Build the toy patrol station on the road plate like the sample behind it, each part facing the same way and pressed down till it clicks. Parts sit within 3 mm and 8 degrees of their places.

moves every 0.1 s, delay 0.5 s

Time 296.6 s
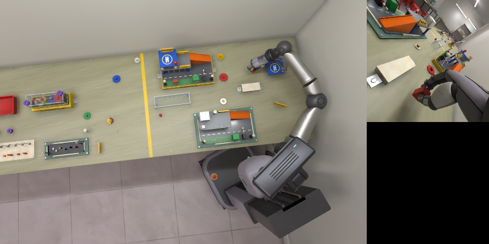C581 R591812372499600500403499474011t513527604i520551605m506551605r492534550e652780320

R485472453499473500500r500501499
R488478463499479500500
R493487478500487500500
R497494490
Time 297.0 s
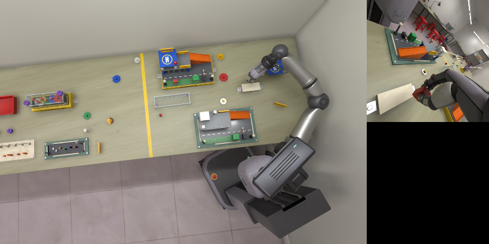C581 R584798351499600501423500436011t513527604i520551605m505551605r492535548e651774319

hold
hold
B500501501
B496505509
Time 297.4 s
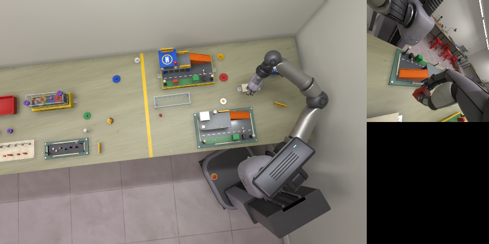C581 R579789336499600500445500416011t513527604i520551605m505551605r492535547e648770319

B490512525
R498498497500500499500 B484520542
R498498496 B478527555
B475531562
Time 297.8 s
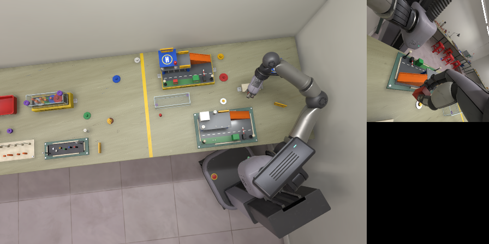C581 R579788334499600500450500413011t513527604i520551605m505551605r492536547e647769320

B474531563
B476528560
B480524551
B486518537
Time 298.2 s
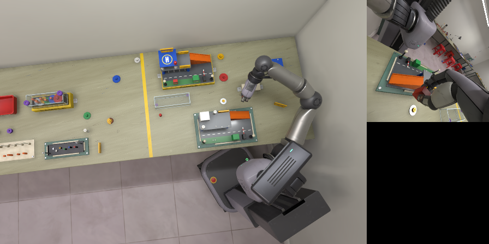C581 R566788325500600500458500409011t513527604i520551605m505551605r492536547e631769316

B492510520
hold
hold
hold
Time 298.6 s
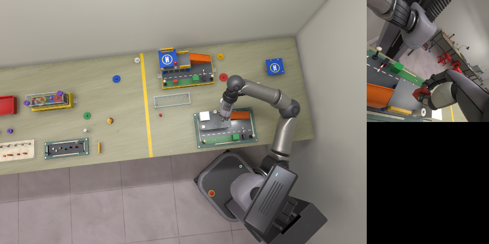C581 R541788301500600500476500403011t513527604i520551605m505551605r492536547e608769306

hold
hold
hold
hold
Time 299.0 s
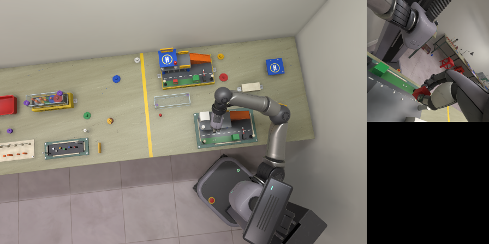C581 R535788294500600500481500402011t513527604i520551605m505551605r492536547e604769303

R500507492500496500500
R501516484500492500500
R502528476500487500500
R502537471500484500500
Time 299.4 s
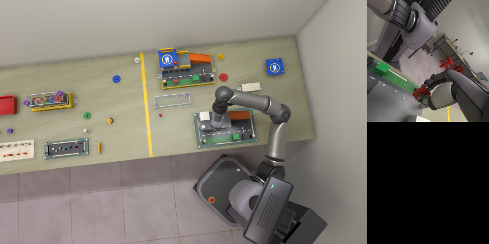C581 R536788295500600500481500402011t513527604i520551605m505551605r492536547e604769303

R502543469500483500500
R502544471500484500500
R502538478499488500500
R501530487499493500500
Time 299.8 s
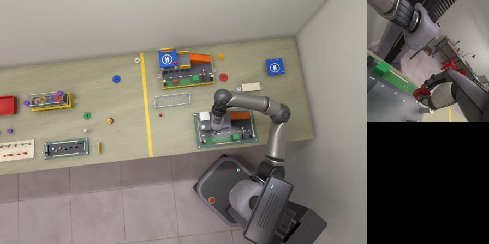C581 R536792292500600500487500401011t513527604i520551605m505551605r492536547e605770304

R500520493500497500500
R500514497
R500509499
R500505499
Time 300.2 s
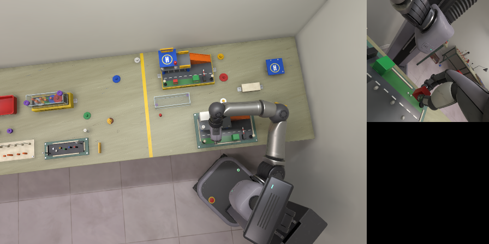C581 R537807281500600500507500400011t513527604i520551605m505551605r492536547e604774305

hold
hold
hold
R499502500499498498500
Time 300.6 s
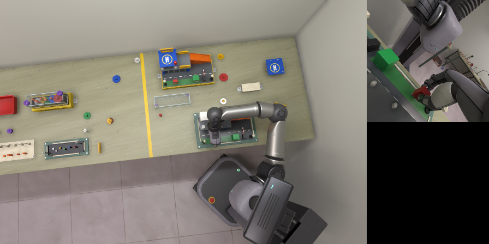C581 R537814279500600500511500401011t513527604i520551605m505551605r492536547e604776306

R499504500498497497500
R499506500498497498500
R499506499
R500505499
R500503499
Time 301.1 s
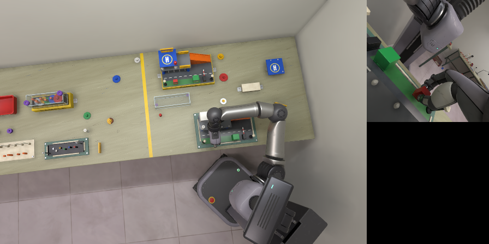C581 R537815279500600500511500401011t513527604i520551605m505551605r492536547e604777306

hold
R500501499
hold
hold
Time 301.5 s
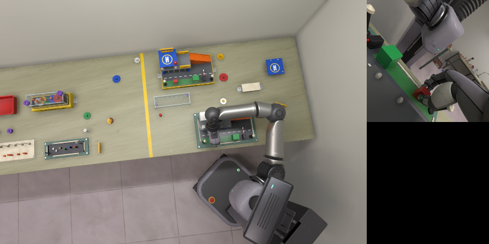C581 R537817279502600497514497401011t513527604i520551605m505551605r492536547e602778306

R500502500t502523490i499489496m499489495
R500503500t503531485i498485495m499486493
R500505500i498485494
R499507500i497485494m500485492
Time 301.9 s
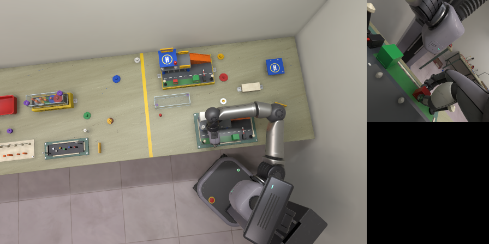C581 R537818279502600498514497401011t513527604i520551605m505551605r492536547e602778306

R499509500e499506501
R500510501e499506501
R500511501e500505501
R500511502t503531485i496485494m495486494e500504501
Re500504501
hold
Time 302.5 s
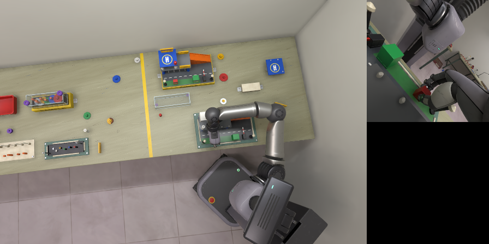C581 R537818279502600497514497401010t513528604i521551605m506551605r492536547e602778306

R499511501
hold
hold
R499507500
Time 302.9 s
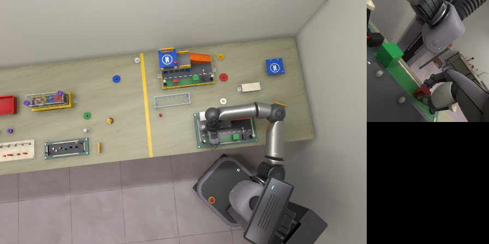C581 R537819279502600498514497401009t514528604i520550605m508550604r492536547e602779306

R499504500
R499501500
R499500499t504524490i499488496m502488495
Rt501508498i500496499m501496499
Rt500499500i500501500m499500500
R500501499t500498500i500502500m498502500
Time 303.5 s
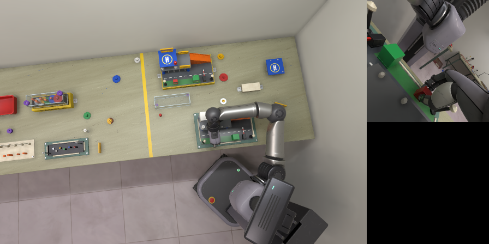C581 R537819279502600498515497401010t511528604i518551605m502551604r492536547e603779306

Rt500497500i499503500m499503500
Rt500497500i499504500m499504500
Rt501494500i500505500m501506500r500499504
Ri501504500m502504500r500498505
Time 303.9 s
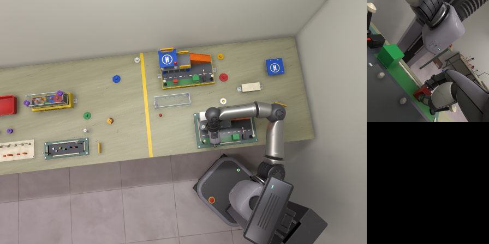C581 R537818279502600497515497401011t512527604i519551605m504551605r492536547e603779306

Rt501497500i502502500r500498505
Rm502501500r500499505
R499497499
R498487500500501500500
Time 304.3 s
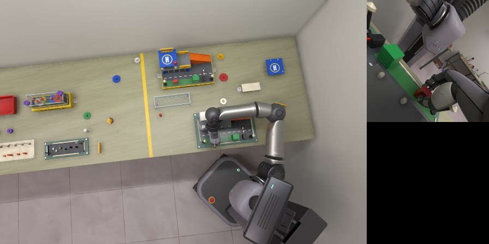C581 R537819279502600497514497401018t511524604i518555605m502555605r492536547e603779306

R495475500501502500500
R486461501501507500500
R477452502501511500500
R469447503501515501500e478481494
